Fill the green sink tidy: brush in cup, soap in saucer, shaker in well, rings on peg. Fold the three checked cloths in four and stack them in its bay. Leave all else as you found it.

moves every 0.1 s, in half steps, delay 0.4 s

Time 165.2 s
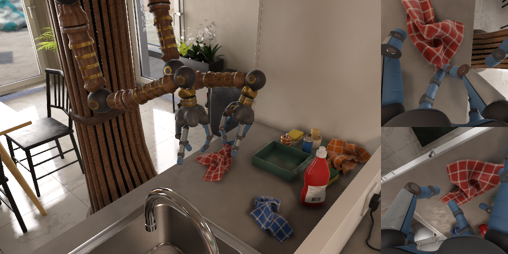C528 R506673522511599490592486463036t500472679i645500658m500527679r354500658e407639564 L538682545461591484409460493000t500508679i616500677m502490679r385500677e481627617

R505518507508500507500
R501520503510500508500
R499520502508500507500
R500510500504500505500
hold
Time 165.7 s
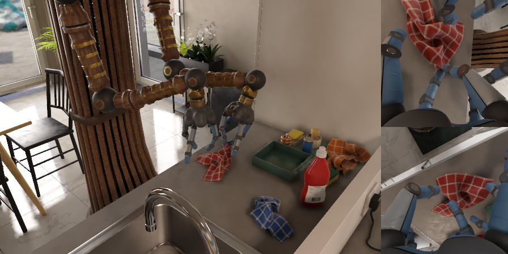C528 R510678530506600494592493462036t500472679i645500658m500527679r354500658e411638563 L538682545461591484409460493000t500508679i616500677m502490679r385500677e481627617

R498498503
hold
hold
hold
hold
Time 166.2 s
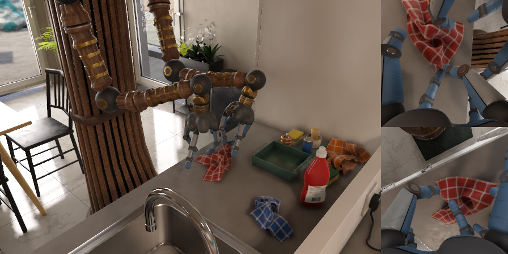C528 R511682530500600500592500462036t500472679i645500658m500527679r354500658e414637562 L538682545461591484409460493000t500508679i616500677m502490679r385500677e481627617

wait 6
R500512500
R500526500
R500530500
R502528501
R502518501
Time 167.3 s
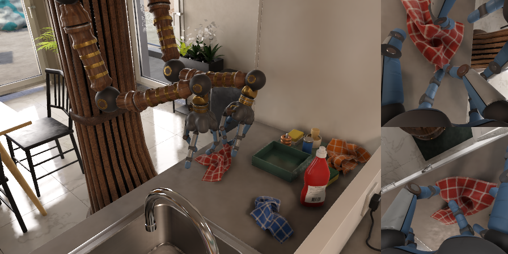C528 R511682530501600500592499462036t500472679i645500658m500527679r354500658e414637562 L538682545461591484409460493000t500508679i616500677m502490679r385500677e481627617

R499510502
R499506502
R499504502
R499504502
R499504502
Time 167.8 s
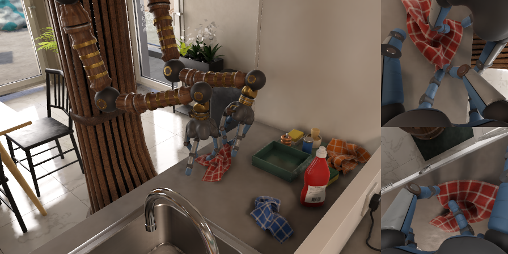C528 R511689529500600500592500462036t500472679i645500658m500527679r354500658e413637562 L538682545461591484409460493000t500508679i616500677m502490679r385500677e481627617

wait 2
Rt500505500m500495500
hold
Rt500505500m500495500
R500500504t500505500m500495500
Rt500505500m500495500
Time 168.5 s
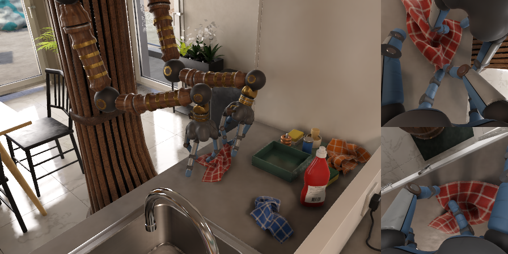C528 R511691529500600500592499462035t500472679i645500658m500527679r354500658e413637562 L538682545461591484409460493000t500508679i616500677m502490679r385500677e481627617

Rt500505500m500495500
R499500502t500505500m500495500
Rt500505500m500495500
Rt500505500m500495500
Rt500505500m500495500
